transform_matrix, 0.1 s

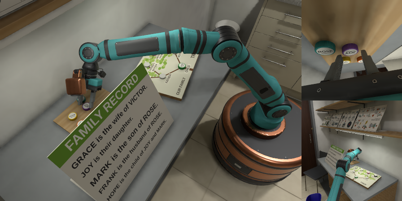R 1068 138 37, 22 60 -77, -93 35 0, 45. Base. Camera 782 695 763, 0 -61 -79, -100 3 -2
matrix: -0.275 -0.935 0.225 1.068 -0.719 0.355 0.597 0.138 -0.638 0.003 -0.770 0.037; gripper: 0.045
base: 0.000 0.000 0.000

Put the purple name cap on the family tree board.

matrix: -0.275 -0.935 0.225 1.068 -0.719 0.355 0.597 0.138 -0.638 0.003 -0.770 0.027
